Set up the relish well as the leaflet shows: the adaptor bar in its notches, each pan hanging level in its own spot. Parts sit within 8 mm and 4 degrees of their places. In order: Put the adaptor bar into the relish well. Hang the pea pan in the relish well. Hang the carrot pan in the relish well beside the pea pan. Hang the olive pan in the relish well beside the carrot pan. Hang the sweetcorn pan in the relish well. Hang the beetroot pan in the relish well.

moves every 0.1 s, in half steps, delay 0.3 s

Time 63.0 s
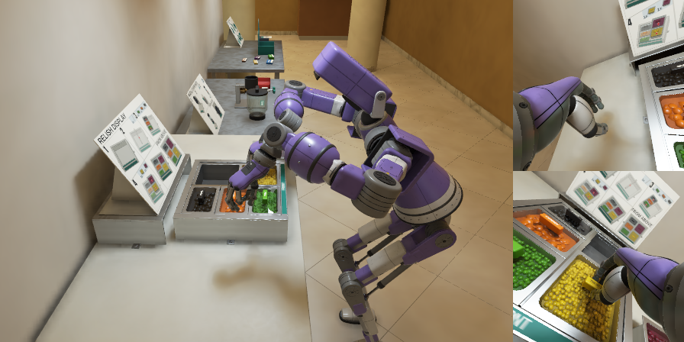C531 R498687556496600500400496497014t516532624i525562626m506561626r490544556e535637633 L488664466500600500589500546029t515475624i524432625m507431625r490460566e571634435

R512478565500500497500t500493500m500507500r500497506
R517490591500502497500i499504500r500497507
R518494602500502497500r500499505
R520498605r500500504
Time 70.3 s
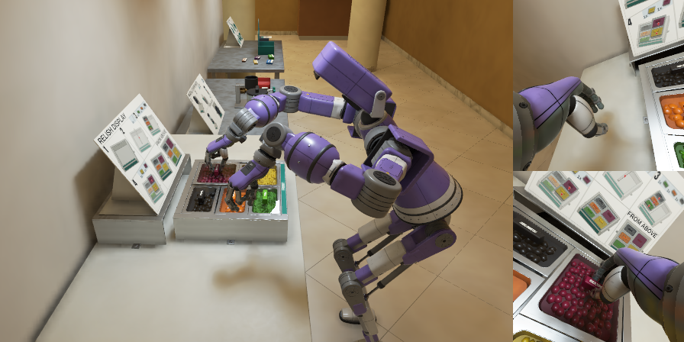C531 R458687558497600501400497503010t516534624i525559625m508559626r490543556e530639618 L488664466500600500589500546029t515475624i524432625m507431625r490460566e571634435

R500498500
hold
hold
R500500500t503522491i497490496m498488494
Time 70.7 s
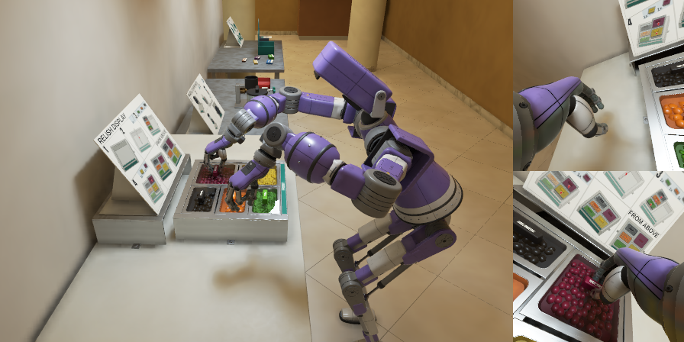C531 R457687558496600501400496503010t516534624i525559625m508559626r490543556e529639618 L488664466500600500589500546029t515475624i524432625m507431625r490460566e571634435

Rt501508498i499497499m499496498
R500498500t500499500i500501500m500501500
R500496500t500499500i501501500m500501500
R500480500t500499500i500502500m500502500
R502460499t500499500i500502500m500502500
R504434502t500496500i500505500m500506500r500499501
R509420506t499490499i500510500m499510499r500499505
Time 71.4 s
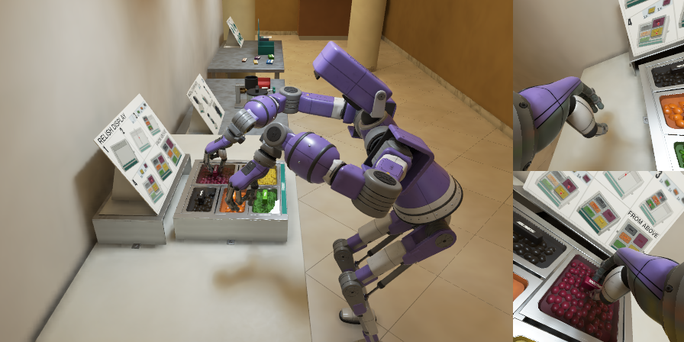C531 R457686558496600501400496503015t516531625i525561625m508561626r490543556e529638618 L488664466500600500589500546029t515475624i524432625m507431625r490460566e571634435

R519404516t499486500i499515500m499514499r500497507
R534402527i499511500m499511499r500498507
R552414542t500494500m499506500r500499505
R564434553r500500503
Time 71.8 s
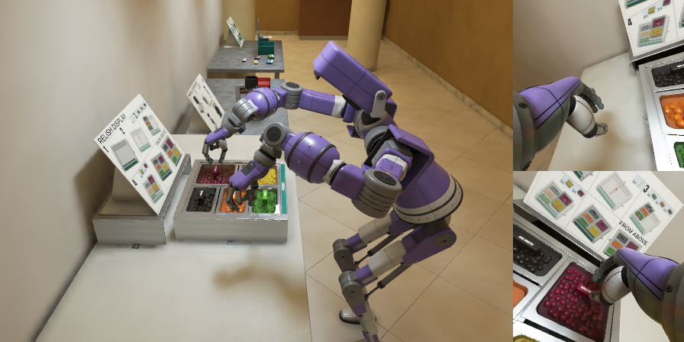C531 R458673558496600501400496503028t516525624i525568626m508569626r490542559e531631619 L488664465500600500589500546029t515475624i524432625m507431625r490460566e571634435

R573454562
R573472562r500500501
R560488551
R542494536
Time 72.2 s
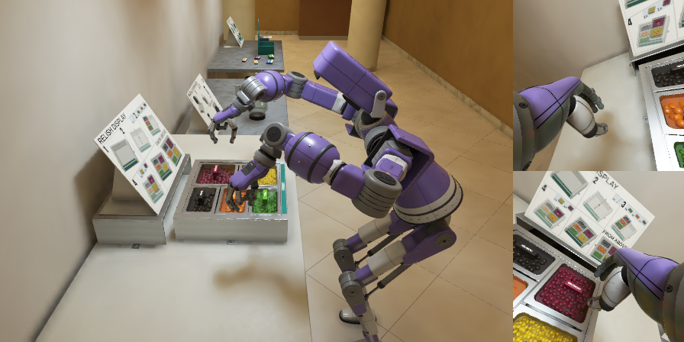C531 R469656567496600501400496503045t515517624i524577626m507577625r490540565e537624631 L488664465500600500589500546029t515475624i524432625m507431625r490460566e571634434

R523500518
hold
hold
hold
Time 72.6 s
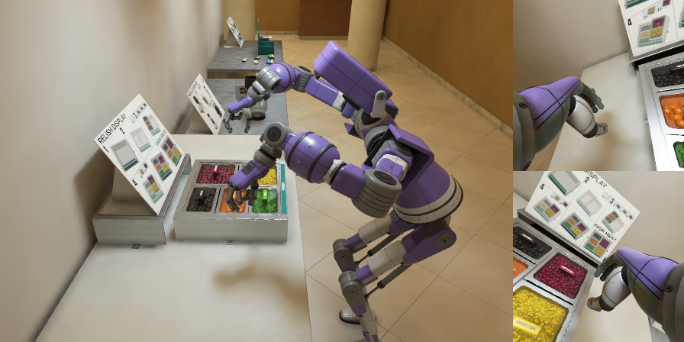C531 R480653577496600501400496503045t515517624i524577626m507577625r490540566e543623641 L488664466500600500589500546029t515475624i524432625m507431625r490460566e571634434

hold
hold
hold
hold
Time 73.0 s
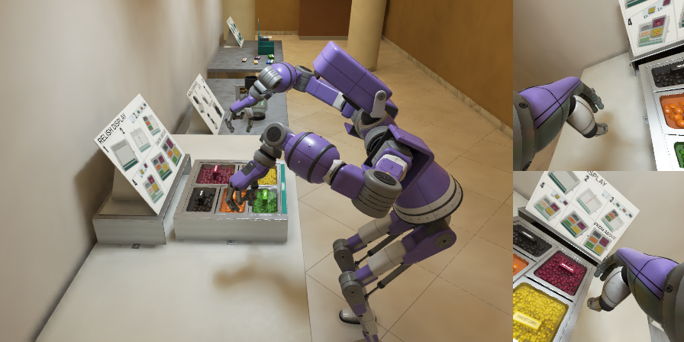C531 R480654577496600501400496503045t515517624i524577626m507577625r490540566e543623641 L488664465500600500589500546029t515475624i524432625m507431625r490460566e571634435

hold
hold
hold
hold
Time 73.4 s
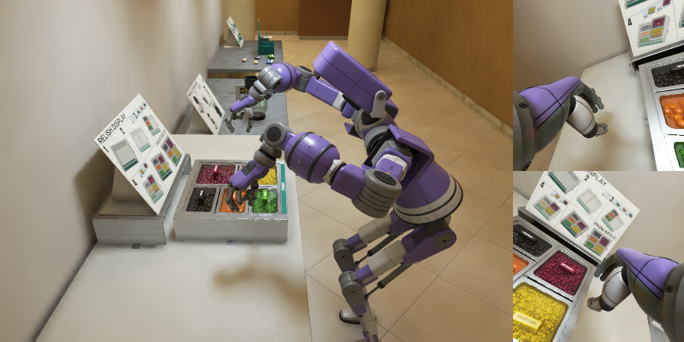C531 R480654577496600501400496504045t515517624i524577626m507577625r490540566e543623641 L488664466500600500589500546029t515475624i524432625m507431625r490460566e571634435

hold
hold
hold
hold
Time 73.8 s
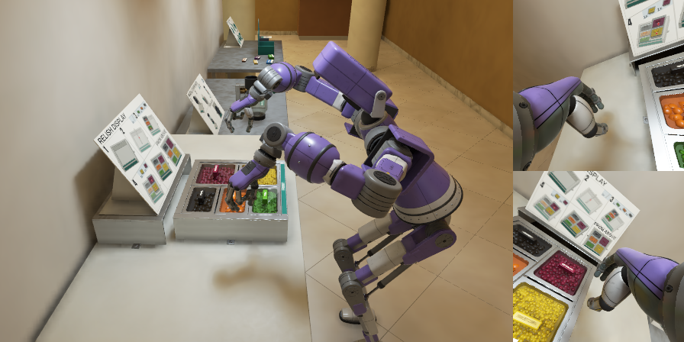C531 R480654577496600501400496504045t515517624i524577626m507577625r490540566e543623641 L488664466500600500589500546029t515475624i524432625m507431625r490460566e571634435

done
